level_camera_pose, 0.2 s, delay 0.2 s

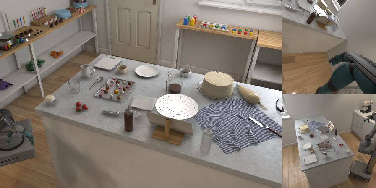R -510 846 850, -3 100 -9, 99 4 16, 81, tips 13 -10 103, 18 89 104, 3 90 105. Base. Camera 1162, 1 57 82, 100 -1 0
R373712462497600491599504516081t500500500i500500500m500500500 B500500500

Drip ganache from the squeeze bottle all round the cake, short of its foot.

R405705464507595469594484470081
